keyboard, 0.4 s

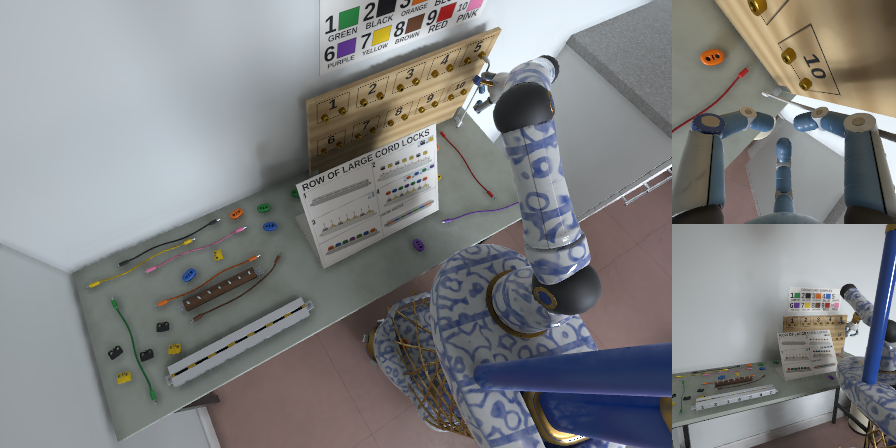R 491 826 807, -13 86 49, 63 -31 71, 25, tips 0 -21 133, 18 10 132, -18 10 132. Base. Camera 1016, 4 91 41, 100 -4 0

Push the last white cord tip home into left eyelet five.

> a5 f79 w10 i1 q31 l20
